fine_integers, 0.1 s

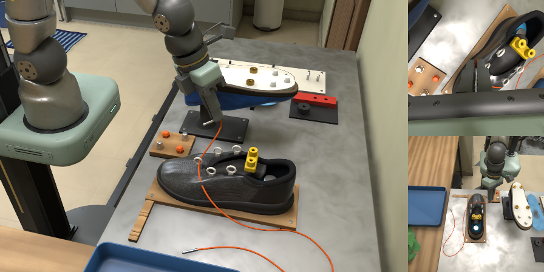R 477 -66 163, 38 0 -93, 66 -70 27, 4. Camera 603 -713 649, -17 75 -64, 97 24 1
47685,-6572,16329,27195,11404,5322,365

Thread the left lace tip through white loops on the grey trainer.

48111,-6189,15199,25089,14684,4838,0
